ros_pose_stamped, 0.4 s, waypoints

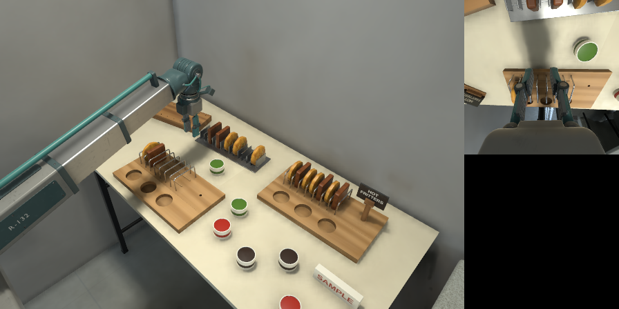R 817 116 916, 0 4 -100, 5 -100 -4, 30. Base. Camera 224 -673 1636, 54 54 -65, 70 -71 0
pose: {position: {x: 0.8168, y: 0.1160, z: 0.9162}, orientation: {x: -1.000, y: -0.026, z: 0.001, w: 0.018}}
gripper: {position: 0.0298}
base: {forward: 0.0000, left: 0.0000, turn_left: 0.000}

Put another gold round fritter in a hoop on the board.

pose: {position: {x: 0.9541, y: 0.0552, z: 0.8916}, orientation: {x: -0.999, y: -0.047, z: 0.000, w: 0.000}}
base: {forward: -0.0002, left: 0.0000, turn_left: 0.000}
